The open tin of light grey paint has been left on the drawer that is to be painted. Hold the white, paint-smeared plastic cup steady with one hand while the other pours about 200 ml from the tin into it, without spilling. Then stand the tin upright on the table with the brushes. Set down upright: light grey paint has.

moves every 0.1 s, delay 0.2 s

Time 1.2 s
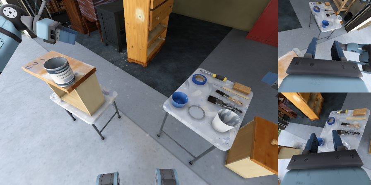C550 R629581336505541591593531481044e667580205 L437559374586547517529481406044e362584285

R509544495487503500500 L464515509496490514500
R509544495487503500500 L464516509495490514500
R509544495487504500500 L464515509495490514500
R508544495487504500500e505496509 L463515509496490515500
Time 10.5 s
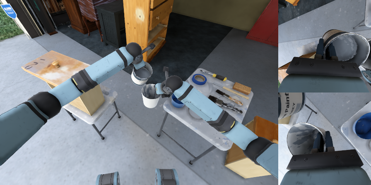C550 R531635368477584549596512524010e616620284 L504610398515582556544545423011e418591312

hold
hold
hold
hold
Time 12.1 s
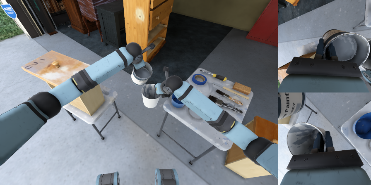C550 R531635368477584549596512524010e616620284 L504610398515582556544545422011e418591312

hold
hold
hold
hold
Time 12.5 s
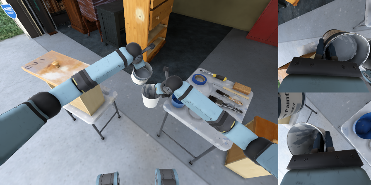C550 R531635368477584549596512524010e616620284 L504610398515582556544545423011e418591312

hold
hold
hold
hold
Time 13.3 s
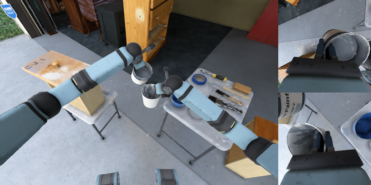C550 R531635368477584549596512524010e616620284 L504610398515582556544545422011e418591312

hold
hold
hold
hold
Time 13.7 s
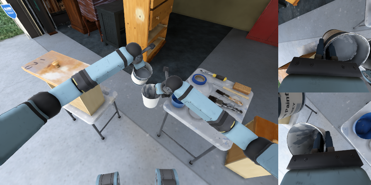C550 R531635368477584549596512524010e616620284 L504610398515582556544545422011e418591312

hold
hold
hold
hold
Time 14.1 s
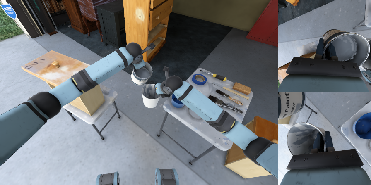C550 R531635368477584549596512524010e616620284 L504610398515582556544545422011e418591312

hold
hold
hold
hold
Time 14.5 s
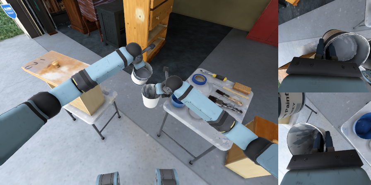C550 R531635368477584549596512524010e616620284 L504610398515582556544545422011e418591312

hold
hold
hold
hold
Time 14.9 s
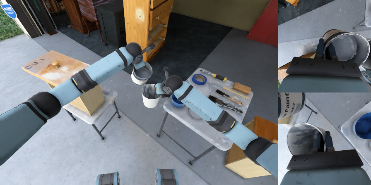C550 R531635368477584549596512524010e616620284 L504610398515582556544545423011e418591312

hold
hold
hold
hold
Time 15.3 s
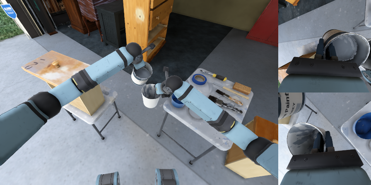C550 R531635368477584549596512524010e616620284 L504610398515582556544545423011e418591312

hold
hold
hold
hold
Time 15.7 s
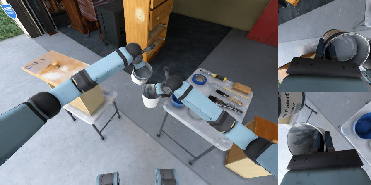C550 R531635368477584549596512524010e616620284 L504610398515582556544545422011e418591312

hold
hold
L500497498501500500500e502504498
L501496497503500501500e503507496
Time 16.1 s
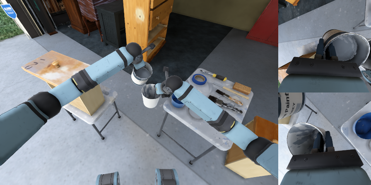C550 R531635368477584549596512524010e616620284 L504610398515582556544545423011e418591312

L502494495505500503500e504508496
L503492494506499504500e504508496
L504491491508499504500e505511494
L505489490509500504500e506514491
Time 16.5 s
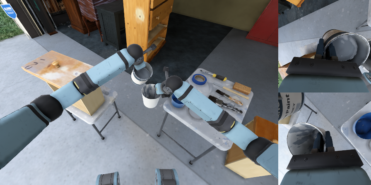C550 R531635368477584549596512524010e616620284 L504608397512579561543551425011e419593311

L505488490509500504500e508515490
L505489489509500504500e509516489
L505490489510500504500e509517488
L505490490510500504500e508516488
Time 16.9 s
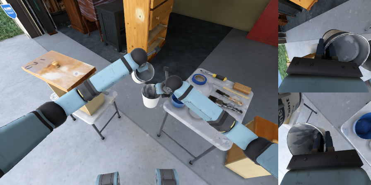C550 R531635368477584549596512524010e616620284 L506604393506570571539564434011e422599308

L504492491508500504500e507513490
L504494491507500503500e505510491
L503495493507500503500e503509492
L502496494507500503500e503509492
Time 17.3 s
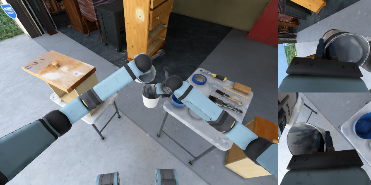C550 R531635368477584549596512524010e616620284 L508601389502560580534575443011e426606303

L502497495506500503500e504509492
L502497495506500502500e504508492
L502497495506500502500e504508492
L502496496506500503500e504508493
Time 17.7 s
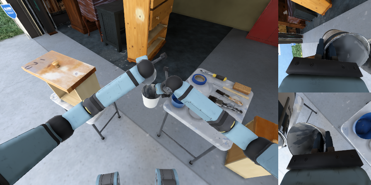C550 R531635368477584549596512524010e616620284 L509601387499552586531582451011e428610299

L502497496506500503500e504508492
L502497496506500503500e504508492
L502497495506500503500e504508492
L502498495506500502500e503508491
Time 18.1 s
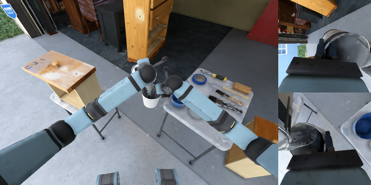C550 R531635368477584549596512524010e616620284 L510600385497543590527587459011e430613295

L502497496505500502500e504507491
L501497496504500502500e505507491
L501498497503500501500e505507492
L501498498502500501500e505506493
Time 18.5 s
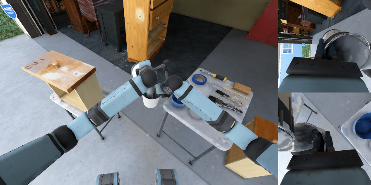C550 R531635368477584549596511524010e616620284 L510600384496536593524591466011e432617292

Le503504496
hold
hold
hold
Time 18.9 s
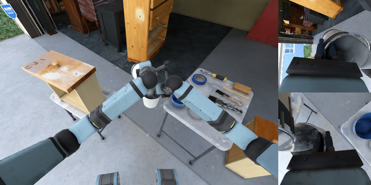C550 R531635368478584549596511524010e616620284 L511599383495534594523592468011e434619289

hold
hold
hold
hold
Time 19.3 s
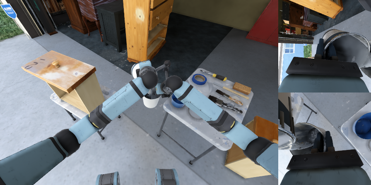C550 R531635368478584549596511524010e616620284 L511599383495534594523592468011e434619289

Le503503496
L500499500500500500500
L499499501498500499500e505502496
L499499502496500498500
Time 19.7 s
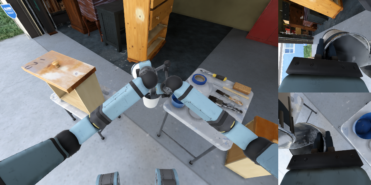C550 R531635368478584549596511524010e616620284 L511599383495534594523592467011e435619289

L498500503494500497500
L497500504492500496500
L497500505492500496500
L498500504493500497500
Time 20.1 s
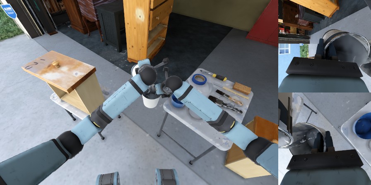C550 R531635368478584549596511525010e616620284 L510600385497542591527588460011e437620288

L498500504494500497500
L499500503494500497500
L498500504494500497500e501496505
L498500504494500497500
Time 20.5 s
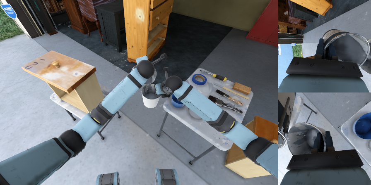C550 R531635368478584549596511524010e616620284 L509601387500553585531581450011e439619289

L496501506492500497500
L496504508491500496500
L495507510490500495500
L494509511488500494500
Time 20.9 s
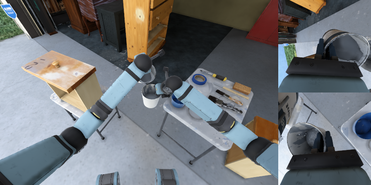C550 R531635368478584549596511524010e616620284 L508602390503563578535572441011e441617291

L494510512487500494500
L494511512487500494500e503491509
L494511512487500494500
L494512511487500494500
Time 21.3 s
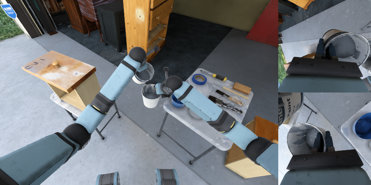C550 R531635368478584549596511524010e616620284 L505607395510576564542556428011e444615293

L495512509487500494500
L495513507486500494500
L496512507486500494500
L497511506487500494500
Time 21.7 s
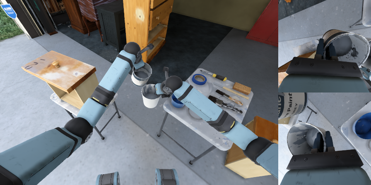C550 R531635368478584549596511524010e616620284 L503614400518586547546535418011e446610297

L498511504488500494500
L498509503489500495500
L498505502492500497500
L499502501496500498500
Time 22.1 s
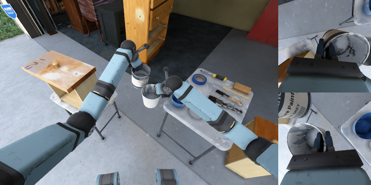C550 R531635368478584549596511524010e616620284 L502620403526592529548514413011e449606301

L499500500498500499500
hold
hold
hold
